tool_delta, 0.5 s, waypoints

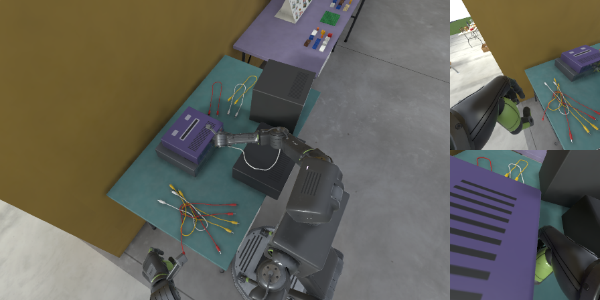R -25 1359 847, -31 95 6, 66 16 73, 0, tips 14 35 106, 19 56 108, 6 45 63, -11 43 55, -23 42 50. L -199 973 158, 21 91 37, 86 1 -51, 11, tips 18 -29 107, 17 -65 108, 6 -44 74, -10 -40 66, -22 -39 59. Base. Camera 1391, 0 86 51, 100 0 0

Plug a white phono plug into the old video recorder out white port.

R513496502495501514499t506519489i504483489m500500500r500500500l500500500 L500500500500500500501i500500500m500500500r500500500l500500500 B500500500
